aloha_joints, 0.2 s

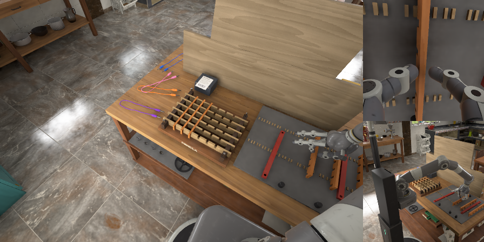R joints 33 60 16 72 -21 62 -124, 684 -213 62, 1 19 -98, 7 98 19, 15, tips 0 -20 175, 30 125 157, 0 18 178, -30 124 157. Torso joints 832. Base. Camera 4 192 872, 52 28 -81, 48 -88 0
[0.572, 1.056, 0.285, 1.252, -0.374, 1.079, -2.158, 0.10, 0.000, -0.020, 0.175, 0.030, 0.125, 0.157, 0.000, 0.018, 0.178, -0.030, 0.124, 0.157, 0.832, 0.000, 0.000, 0.000]

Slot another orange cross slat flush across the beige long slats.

[0.572, 1.060, 0.285, 1.252, -0.373, 1.072, -2.155, 0.10, 0.000, -0.020, 0.175, 0.030, 0.125, 0.157, 0.000, 0.018, 0.178, -0.030, 0.125, 0.157, 0.832, 0.000, 0.000, 0.000]
